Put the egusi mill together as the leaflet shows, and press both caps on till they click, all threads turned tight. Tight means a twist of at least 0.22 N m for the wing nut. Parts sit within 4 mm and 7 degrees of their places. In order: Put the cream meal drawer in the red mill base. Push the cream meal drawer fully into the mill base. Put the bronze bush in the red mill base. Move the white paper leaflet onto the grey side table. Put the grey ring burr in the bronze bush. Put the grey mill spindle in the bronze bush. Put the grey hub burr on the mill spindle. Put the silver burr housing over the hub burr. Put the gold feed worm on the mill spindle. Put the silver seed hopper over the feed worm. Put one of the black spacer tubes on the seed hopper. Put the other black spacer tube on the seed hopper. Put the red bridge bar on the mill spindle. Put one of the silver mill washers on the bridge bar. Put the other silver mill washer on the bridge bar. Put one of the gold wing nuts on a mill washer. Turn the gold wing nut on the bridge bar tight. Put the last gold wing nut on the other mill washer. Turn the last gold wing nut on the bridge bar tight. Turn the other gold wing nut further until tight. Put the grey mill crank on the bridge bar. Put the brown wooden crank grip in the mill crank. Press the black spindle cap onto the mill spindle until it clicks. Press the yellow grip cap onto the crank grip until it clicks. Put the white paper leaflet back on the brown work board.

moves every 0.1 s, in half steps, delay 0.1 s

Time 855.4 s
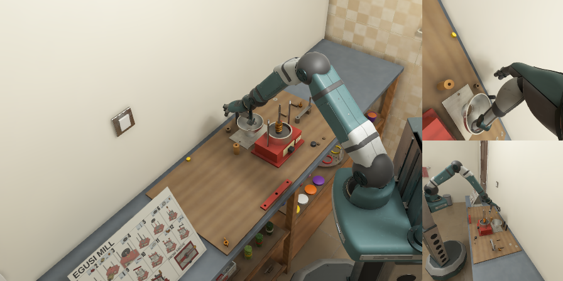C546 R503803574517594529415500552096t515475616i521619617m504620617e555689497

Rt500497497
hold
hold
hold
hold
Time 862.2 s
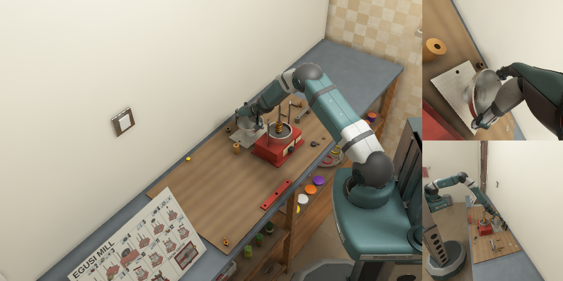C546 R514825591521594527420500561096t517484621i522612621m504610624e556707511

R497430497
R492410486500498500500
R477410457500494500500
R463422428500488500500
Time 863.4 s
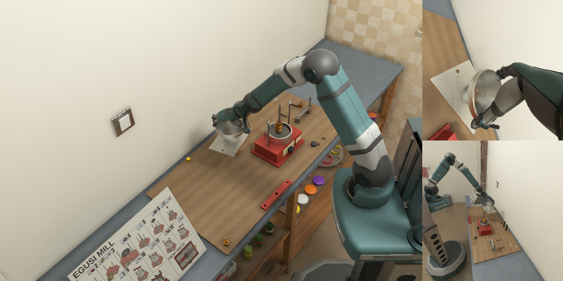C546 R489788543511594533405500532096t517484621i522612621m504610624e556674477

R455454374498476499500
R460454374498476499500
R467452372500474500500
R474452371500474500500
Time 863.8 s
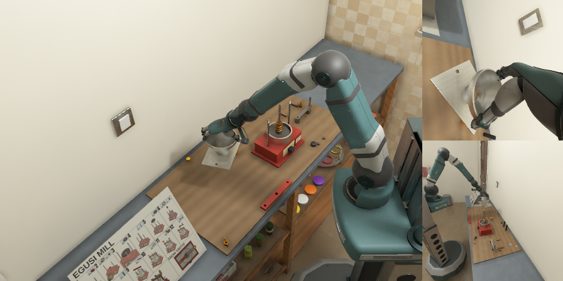C546 R481778517505594535401500514096t517484621i522612621m504610624e560666464

R480452371498474499500
R487450369498474499500
R493450369498474499500
R498450369499474502500
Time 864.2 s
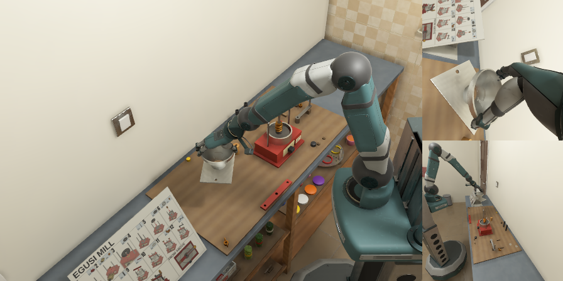C546 R478768491499594535400500496096t517484621i522612621m504610624e570661452

R502450368499472502500
R506450370498472499500
R507454379499472497500
R504460393498474499500
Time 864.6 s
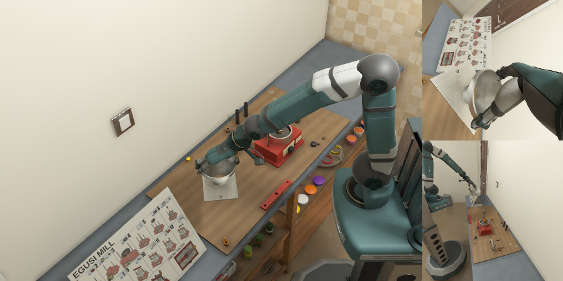C546 R480758466492594534403500476096t517484621i522612621m504610624e583658445

R504470416498480499500
R502478439498486499500
R500486466
hold
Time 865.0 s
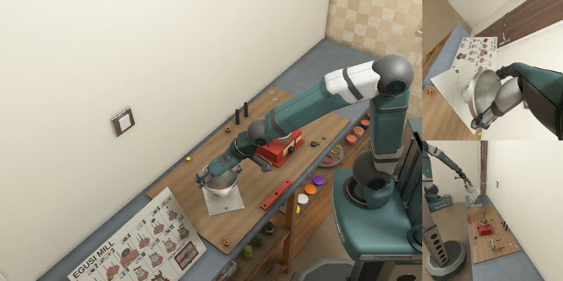C546 R480753453488594533406500466096t517484621i522612621m504610624e588657443

hold
R499500497
hold
hold
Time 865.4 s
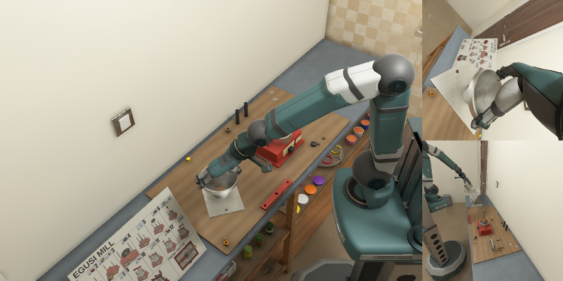C546 R480753452488594532406500466096t517484621i522612621m504610624e588657443

B500500498
B500500493
B500500485
B500500476
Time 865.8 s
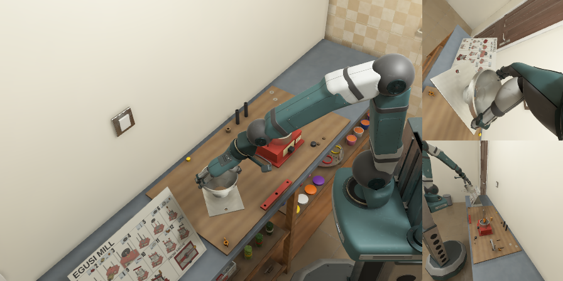C546 R480753455489594532405500467096t517484621i522612621m504610624e588657443

B500500468
B500500460
R501498502 B500500453
B500500446
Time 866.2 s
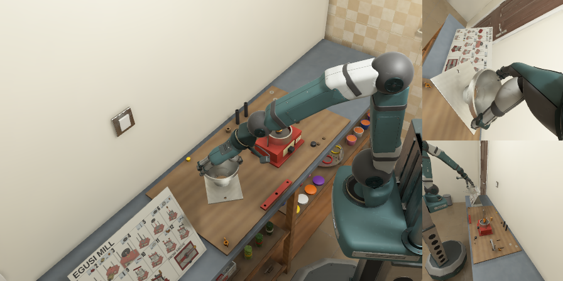C546 R483753469493594534402500478096t517484621i522612621m504610624e588657446

B500500441
B500500435
B500500430
B500500425
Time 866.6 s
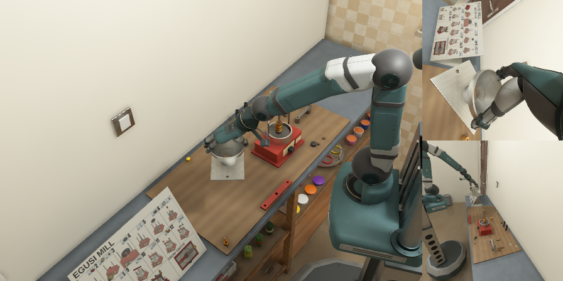C546 R490753492499594534400500497096t517484621i522612621m504610624e589657449

B500500422
B500500419
B500500416
B500500415
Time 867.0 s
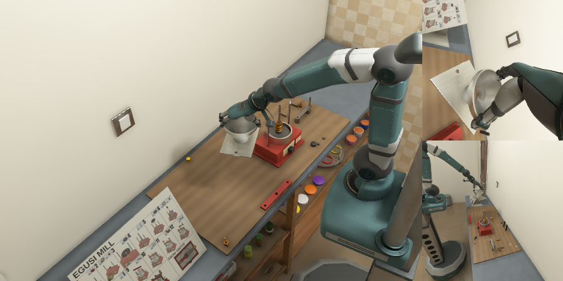C546 R505753519507594534402500521096t517484621i522612621m504610624e591657453

R502498502 B500500414
B500500414
B500500415
B500500418
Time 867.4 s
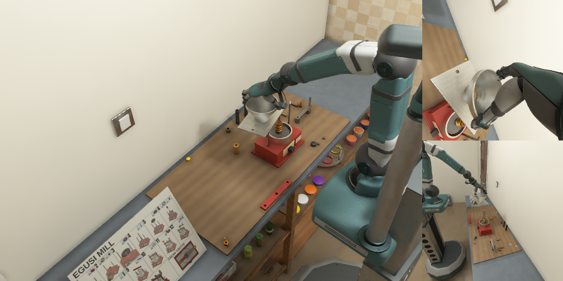C546 R528753542516594531411500545096t517484621i522612621m504610624e595657457

B500500420
B500500424
B500500428
R500500500 B500500433
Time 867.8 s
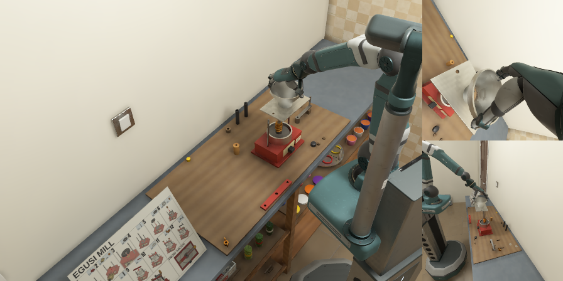C546 R552753557522594526423500564096t517484621i522612621m504610624e599657460

B500500438
R500498500 B500500445
B500500451
B500500458
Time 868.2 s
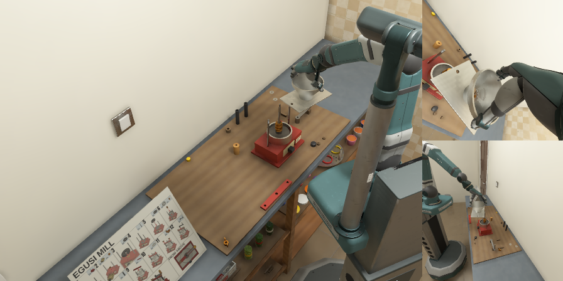C546 R574753565526594522436500577096t517484621i522612621m504610624e602657461

B500500465
R498498499 B500500473
B500500482
B500500490
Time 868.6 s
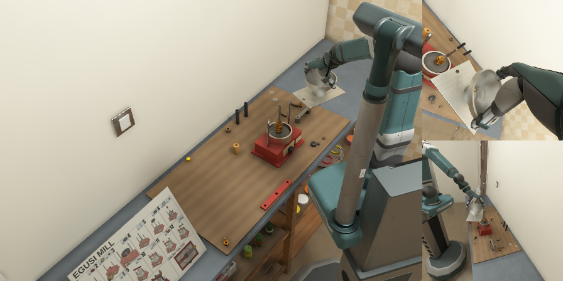C546 R583753567528594520441500581096t517484621i522612621m504610624e603657461

hold
R500500500
hold
hold
hold
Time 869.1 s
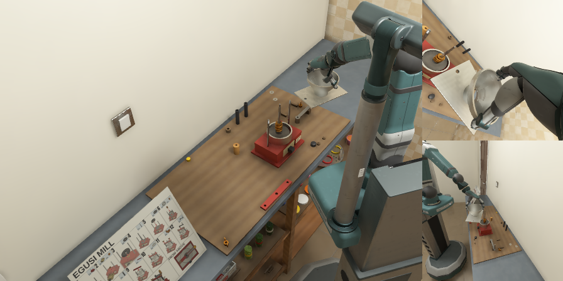C546 R583753568528594520442500581096t517484621i522612621m504610624e603657461

E506500
E524502
E553504
E586507
E616510
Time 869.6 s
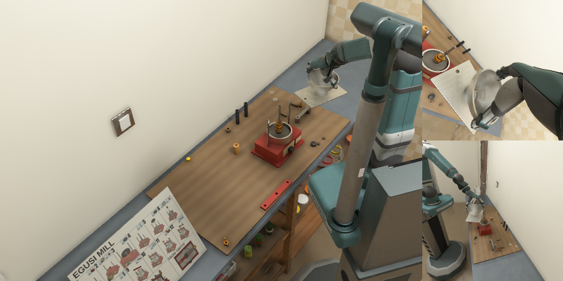C546 R583753568528594520442500581096t517484621i522612621m504610624e603657461

E639512
E653513
E656513
E648512
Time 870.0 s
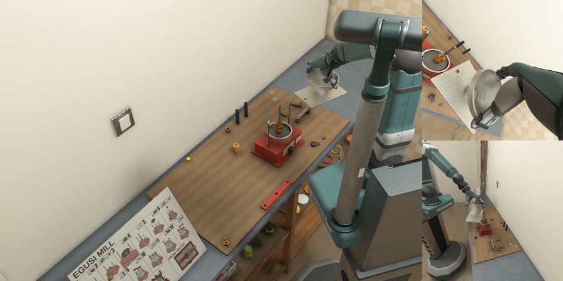C546 R583753568528594520442500581096t517484621i522612621m504610624e603657461

E631511
E604508
E570506
hold
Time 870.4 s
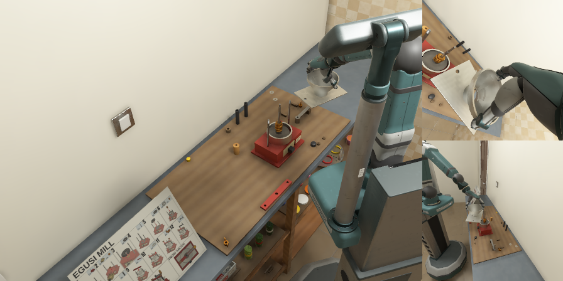C546 R583753568528594520442500581096t517484621i522612621m504610624e603657461

hold
hold
hold
hold
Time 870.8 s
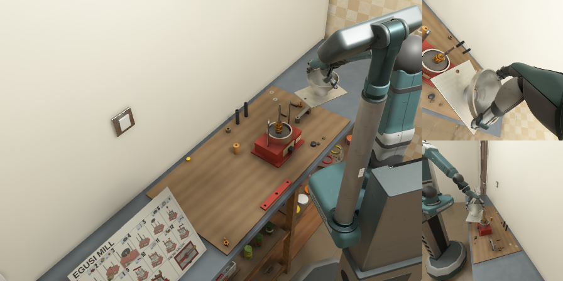C546 R583753568528594520442500581096t517484621i522612621m504610624e603657461

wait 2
R477498497500494500500
R451500497500488500500
R426500495500482500500
R407500494500478500500
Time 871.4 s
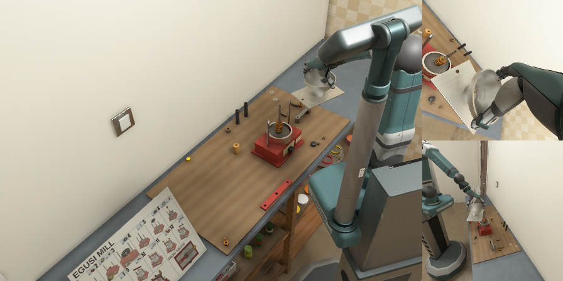C546 R577754567527594521437500578096t517484621i522612621m504610624e602657463

R390498493500474500500
R382502492500474500500
R388510492502476501500
R404520490502480501500
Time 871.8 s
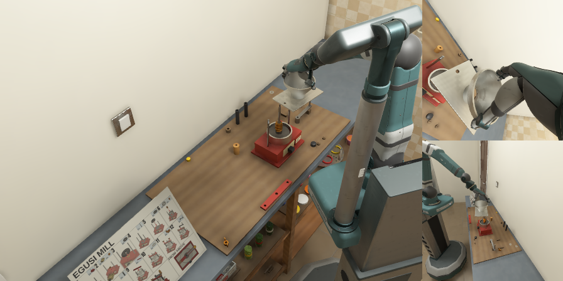C546 R555754566523594526424501565096t517484621i522612621m504610624e598658469

R434540492500486500500
R461558495500492500500
R482556497
R493542497
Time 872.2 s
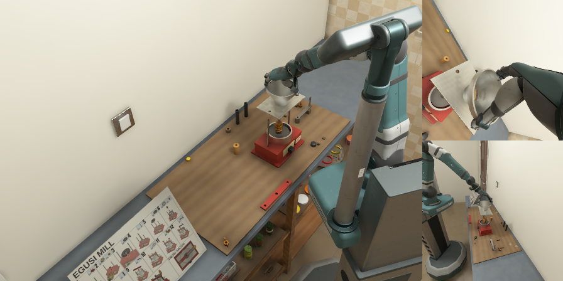C546 R543764566521594528418501558096t517484621i522612621m504610624e593660476

R497522497
R499508497
hold
hold
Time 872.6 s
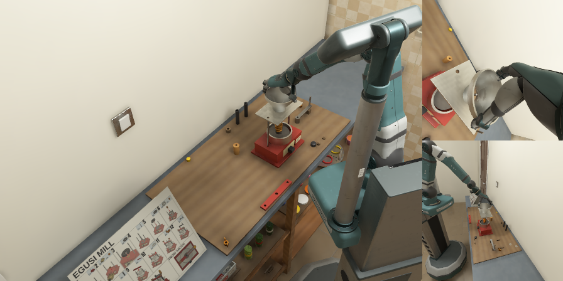C546 R543768565520594528418500558096t517484621i522612621m504610624e592661478

hold
hold
hold
R502500501
R504504500
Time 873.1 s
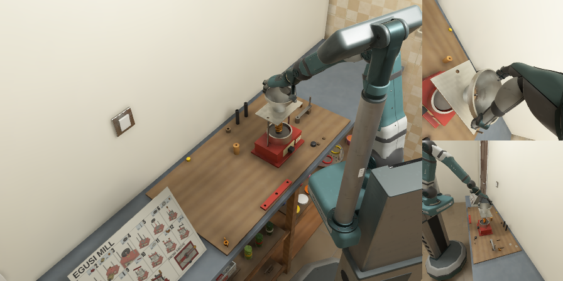C546 R543768565520594528418500558096t517484621i522612621m504610624e592661478

R504508500503500499500
R502510501
R500512500
R500512500500500500500
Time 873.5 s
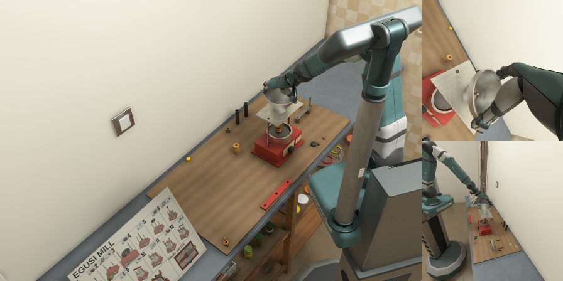C546 R543771566520593529418500557096t517484621i522612621m504610624e591661479

R501508498
hold
hold
hold
hold
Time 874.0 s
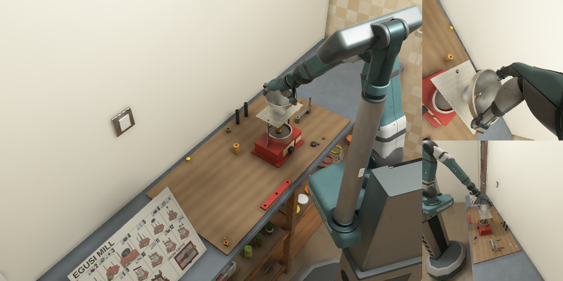C546 R543772566520593529418500557096t517484621i522612621m504610624e591662480

hold
R502498501
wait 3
R501520498
R501542498
R500556500
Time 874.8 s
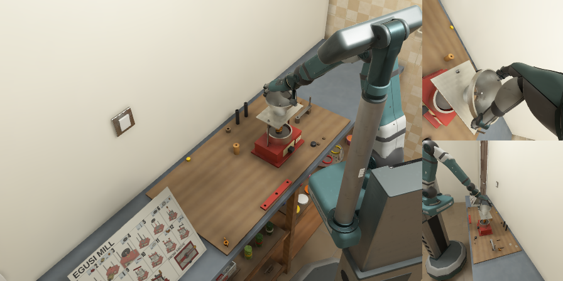C546 R543775566520593530418499557096t516484621i522613620m504610624e589663482

R503564499
R505578498
R502590505497500497500t502508503
R495594513t500509502
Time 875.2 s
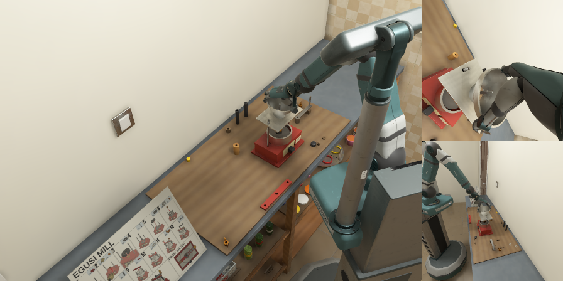C546 R544790565521594528418501557096t515481619i523613620m504604625e585667490

R498558504t497509502
R500536496t498511503i499491504m500494501
R496530498502500501500t497510503i499495502m500493501
R497518501t497507502
